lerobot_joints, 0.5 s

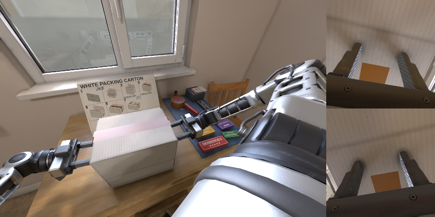R joints 1 95 -54 106 20 58 31, 314 -292 134, 40 91 -14, -92 40 -2, 60. L joints 54 22 -68 63 141 -76 82, 437 -25 133, -39 -91 -14, 92 -40 1, 61. Torso joints 389. Base. Head -42 38. Camera 104 -58 514, 59 -53 -62, -67 -74 0
{"right_j1.pos": 1.0, "right_j2.pos": 95.3, "right_j3.pos": -54.1, "right_j4.pos": 106.2, "right_j5.pos": 19.7, "right_j6.pos": 58.1, "right_j7.pos": 30.5, "right_grip.pos": 55, "left_j1.pos": 53.7, "left_j2.pos": 22.3, "left_j3.pos": -67.6, "left_j4.pos": 62.7, "left_j5.pos": 141.2, "left_j6.pos": -76.0, "left_j7.pos": 81.9, "left_grip.pos": 55, "t1.pos": 388.5, "forward.pos": 0.0, "left.pos": 0.0, "turn_left.pos": 0.0, "pan.pos": -41.9, "tilt.pos": 38.0}

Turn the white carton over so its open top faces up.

{"right_j1.pos": 4.6, "right_j2.pos": 100.7, "right_j3.pos": -57.7, "right_j4.pos": 112.4, "right_j5.pos": 26.9, "right_j6.pos": 56.8, "right_j7.pos": 6.8, "right_grip.pos": 54, "left_j1.pos": 51.5, "left_j2.pos": 24.6, "left_j3.pos": -62.1, "left_j4.pos": 71.4, "left_j5.pos": 138.1, "left_j6.pos": -72.4, "left_j7.pos": 68.1, "left_grip.pos": 55, "t1.pos": 388.5, "forward.pos": 0.0, "left.pos": 0.0, "turn_left.pos": 0.0, "pan.pos": -41.9, "tilt.pos": 38.0}
